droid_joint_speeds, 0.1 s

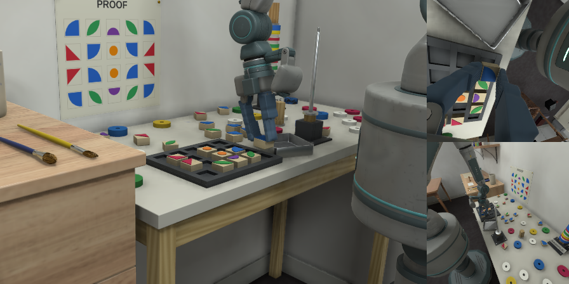R joints -11 39 129 11 28 -82, 358 89 67, -29 4 -96, -95 13 29, 32. Torso joints 229. Base. Camera -150 1013 348, 56 -78 -28, -80 -59 4

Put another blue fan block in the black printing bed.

[-0.01, 0.11, -0.02, 0.04, -0.09, -0.03, 0.99, 0.000, 0.000, 0.000, 0.00]
